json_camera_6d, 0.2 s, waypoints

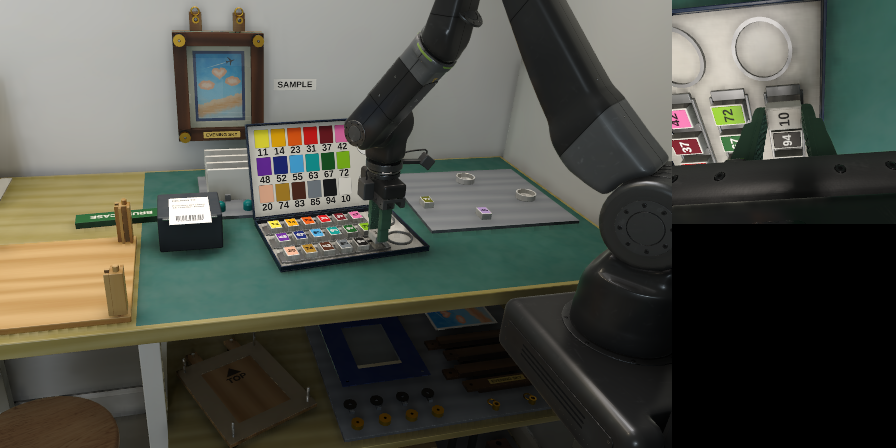R 84 14 1198, -5 89 45, 36 44 -83, 33. Base. Camera 1382, 5 -89 -45
{"arm": {"position": [0.084, 0.014, 1.198], "rotation": [0.933, -0.119, 0.339, 0.356, 0.435, -0.827], "gripper": 0.033}, "base": [0.000, 0.000, 0.000]}

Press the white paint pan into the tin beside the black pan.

{"arm": {"position": [0.084, 0.021, 1.202], "rotation": [0.933, -0.119, 0.339, 0.356, 0.435, -0.827], "gripper": 0.000}, "base": [0.000, 0.000, 0.000]}
